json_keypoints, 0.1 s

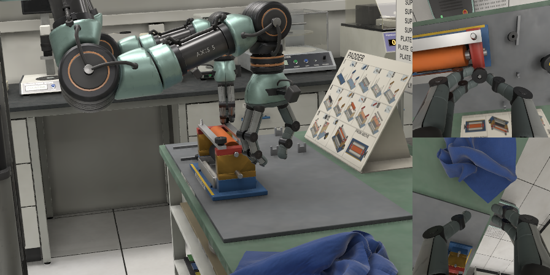R 422 -340 1015, 0 0 -100, -93 -36 0, 36, tips 0 -27 145, 12 26 147, -12 26 147. L 475 230 971, 0 0 -100, 19 98 0, 16, tips 0 16 144, 12 -21 147, -12 -13 146. Base. Camera 84 -1488 1332, 19 96 -23, 98 -20 -5
{"right": {"points": [421.7, -339.4, 1135.1, 447.7, -329.7, 1015.0, 395.4, -350.2, 1015.2], "thumb": [0.0, -27.1, 145.2], "index": [11.5, 25.8, 146.6], "middle": [-11.5, 26.4, 146.9]}, "left": {"points": [474.4, 230.4, 1091.4, 478.3, 247.7, 971.4, 471.6, 212.7, 971.4], "thumb": [0.0, 16.1, 144.4], "index": [11.5, -20.6, 147.3], "middle": [-11.5, -12.6, 145.6]}, "base": [0.0, 0.0, 0.000]}

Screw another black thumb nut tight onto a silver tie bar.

{"right": {"points": [421.0, -339.0, 1135.5, 447.1, -329.4, 1015.4, 394.8, -349.9, 1015.6], "thumb": [0.0, -26.5, 145.1], "index": [11.5, 25.7, 146.7], "middle": [-11.5, 26.3, 146.9]}, "left": {"points": [471.2, 231.2, 1093.1, 474.8, 249.1, 973.2, 467.8, 213.4, 973.1], "thumb": [0.0, 17.7, 144.4], "index": [11.5, -22.2, 147.3], "middle": [-11.5, -14.1, 145.6]}, "base": [-0.1, 0.1, 0.000]}
